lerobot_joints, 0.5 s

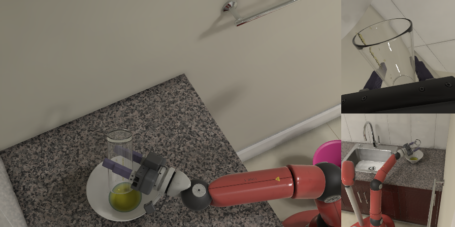R joints -38 11 -9 73 -98 34 126, 665 210 200, 98 -9 18, -2 86 52, 62. Torso joints 86. Camera 283 784 1417, 20 -51 -84, -95 -32 -3
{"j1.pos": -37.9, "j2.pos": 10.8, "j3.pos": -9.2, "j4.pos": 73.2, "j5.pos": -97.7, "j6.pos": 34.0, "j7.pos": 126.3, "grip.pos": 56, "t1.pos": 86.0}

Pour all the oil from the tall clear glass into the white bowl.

{"j1.pos": -37.9, "j2.pos": 10.8, "j3.pos": -9.2, "j4.pos": 73.1, "j5.pos": -97.7, "j6.pos": 34.0, "j7.pos": 126.2, "grip.pos": 47, "t1.pos": 86.1}
